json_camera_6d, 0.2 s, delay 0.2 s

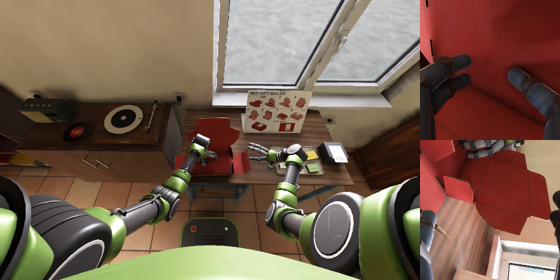R 243 76 901, -91 -16 38, -23 -59 -78, 126, tips 0 -70 148, 12 74 147, -12 74 147. L 4 128 999, 49 40 77, -86 35 37, 40, tips 0 28 145, 12 -28 147, -12 -28 147. Base. Head 0 58. Camera 946, 0 -53 -85
{"right": {"position": [0.243, 0.076, 0.901], "rotation": [-0.345, 0.795, -0.498, -0.227, -0.586, -0.778], "gripper": 0.126, "thumb": [0.000, -0.070, 0.148], "index": [0.012, 0.074, 0.147], "middle": [-0.012, 0.074, 0.147]}, "left": {"position": [0.004, 0.128, 0.999], "rotation": [0.123, 0.846, -0.518, -0.861, 0.351, 0.368], "gripper": 0.040, "thumb": [0.000, 0.028, 0.145], "index": [0.012, -0.028, 0.147], "middle": [-0.012, -0.028, 0.147]}, "base": [0.000, 0.000, 0.000], "head": [0.000, 1.011]}

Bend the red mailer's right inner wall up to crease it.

{"right": {"position": [0.256, 0.072, 0.898], "rotation": [-0.344, 0.791, -0.505, -0.198, -0.587, -0.785], "gripper": 0.126, "thumb": [0.000, -0.073, 0.146], "index": [0.012, 0.074, 0.147], "middle": [-0.012, 0.073, 0.147]}, "left": {"position": [0.001, 0.139, 1.008], "rotation": [0.124, 0.840, -0.529, -0.857, 0.359, 0.370], "gripper": 0.068, "thumb": [0.000, 0.057, 0.146], "index": [0.012, -0.028, 0.147], "middle": [-0.012, -0.028, 0.147]}, "base": [0.000, 0.000, 0.000], "head": [-0.001, 1.011]}
